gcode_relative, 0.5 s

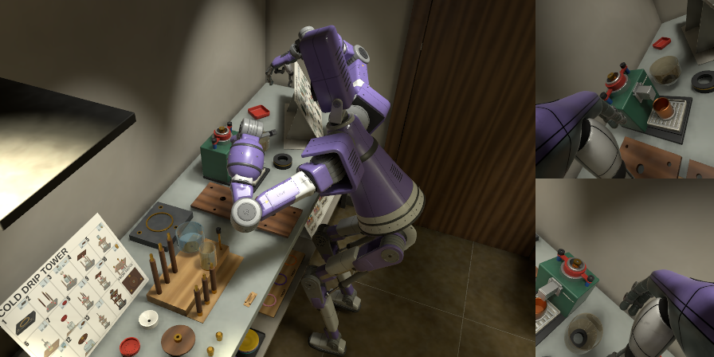R 422 -250 384, 0 0 -100, 99 15 0, 61, tips 15 9 125, 24 84 125, 7 85 126, -10 41 66. L 410 129 258, 0 0 -100, -75 66 0, 96, tips 15 10 124, 24 -101 126, 6 -104 125, -10 -40 66. Base. Camera -213 1383 1313, 30 -71 -64, -92 -39 1

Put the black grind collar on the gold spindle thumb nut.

T1 G91 G1 X0.0 Y0.0 Z0.0 A0.0 B0.0 C0.0 S60.8
T2 G91 G1 X0.0 Y0.0 Z0.0 A0.0 B0.0 C0.0 S95.8
M100 (base) -7.8 -83.5 0.0
